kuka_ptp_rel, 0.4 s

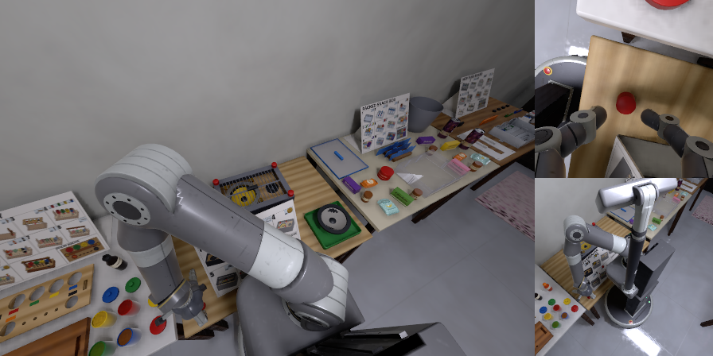R joints -51 45 18 131 -66 16 104, 192 350 58, -1 -1 -100, 95 31 -1, 42, tips 0 -33 176, 30 125 157, 0 32 178, -30 124 157. Torso joints 817. Base. Camera 13 133 942, 61 -21 -77, -32 -95 0

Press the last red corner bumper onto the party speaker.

PTP_REL {A1 -0.78, A2 0.69, A3 -0.93, A4 -0.40, A5 -0.35, A6 -0.69, A7 0.72}
GRIP(41.6)
